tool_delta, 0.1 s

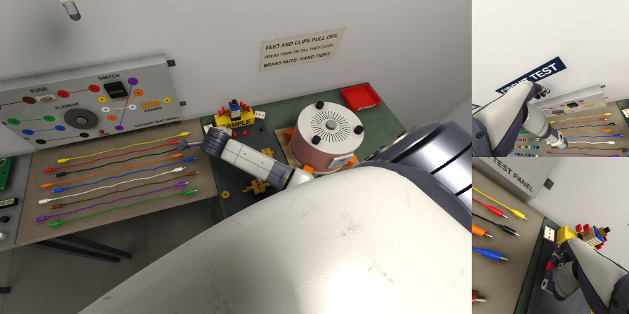R -65 721 447, 5 100 0, -6 1 100, 6, tips 18 32 106, 18 61 108, 6 45 63, -10 42 56, -22 41 51. L -292 200 429, 0 100 0, 56 0 -83, 96, tips 15 12 123, 21 -106 124, 4 -106 125, -13 -107 122, -28 -104 102. Base. Head -34 60. Camera 1522, 0 87 50, 100 0 0

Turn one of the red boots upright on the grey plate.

R491486499501538489494t501513493i503487492m500500500r499501500l501499500 L500500500 B500500500 E499499
